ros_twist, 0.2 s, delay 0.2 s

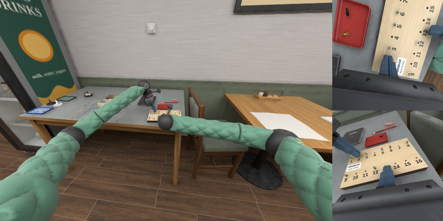R 804 167 32, 87 14 -48, 16 -99 0, 0. L 882 289 40, 9 -31 -95, -97 -22 -2, 0. Camera 150 25 479, 84 20 -50, 23 -97 0

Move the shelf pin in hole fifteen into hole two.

right_twist: {linear: {x: 0.000, y: 0.000, z: 0.000}, angular: {x: 0.00, y: 0.00, z: 0.00}}
right_gripper: {position: 0.000}
left_twist: {linear: {x: 0.000, y: 0.001, z: -0.003}, angular: {x: 0.00, y: 0.00, z: 0.00}}
left_gripper: {position: 0.021}
